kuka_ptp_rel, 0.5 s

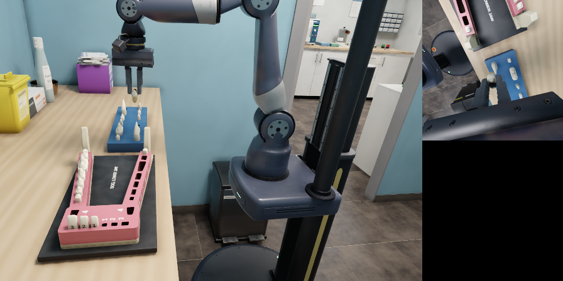R joints 9 21 73 -1 86 87, 491 -72 208, 0 -1 -100, 100 -10 0, 16. Torso joints 500. Base. Camera 457 803 453, -22 -88 -42, -98 20 8

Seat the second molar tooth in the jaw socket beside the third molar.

PTP_REL {A1 -14.42, A2 -2.18, A3 8.32, A4 0.41, A5 -6.06, A6 15.92}
GRIP(0.0)
